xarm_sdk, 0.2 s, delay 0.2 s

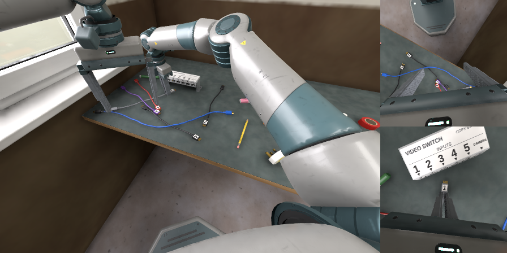R 785 -84 814, 5 -13 -99, -93 -37 0, 7. L 499 52 987, 0 0 -100, 0 100 0, 128. Camera 131 -21 1252, 64 -19 -74, -28 -96 0
right.set_servo_cartesian([784.6, -83.8, 813.9, -179.9, -8.2, -68.1])
right.set_gripper_position(47)
left.set_servo_cartesian([498.9, 51.9, 986.6, 180.0, -0.1, -180.0])
left.set_gripper_position(850)

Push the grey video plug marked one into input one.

right.set_servo_cartesian([785.5, -82.8, 826.9, -180.1, -8.1, -66.9])
right.set_gripper_position(0)
left.set_servo_cartesian([499.3, 52.0, 986.3, 179.9, -0.1, -180.0])
